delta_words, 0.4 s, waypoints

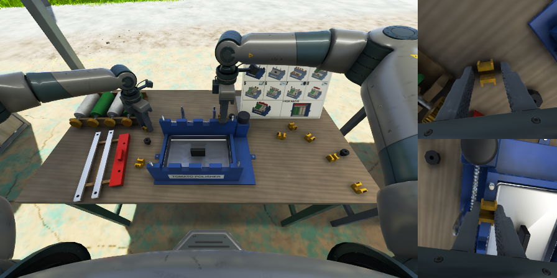R 57 439 453, 0 100 0, -1 0 -100, 22. L -301 555 504, 0 100 0, 83 0 -56, 44. Base. Head 0 52. Camera 568, 0 79 61, 100 0 0

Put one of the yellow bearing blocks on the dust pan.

R down 24 near 1 tipaway 0 close 22 L down 1 away 1 B501499500 E501500
